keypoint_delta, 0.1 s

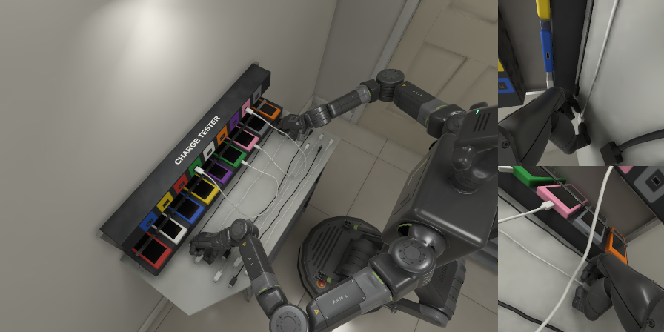R 149 1054 711, -1 100 0, -85 0 52, 5, tips 18 33 106, 18 62 107, 7 44 74, -10 41 66, -21 39 59. L -181 1048 206, -39 71 -59, 84 1 -54, 11, tips 16 -28 106, 18 -66 107, 7 -44 74, -10 -40 66, -21 -39 60. Base. Camera 1049, -1 88 48, 100 1 0

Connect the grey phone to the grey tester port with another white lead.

R500503500498501502505501497t500505500i500496501m500500501r500500500l500500500 L500504500498499502505500497t501496501i500504501m500500500r500500500l500500500 B500500500
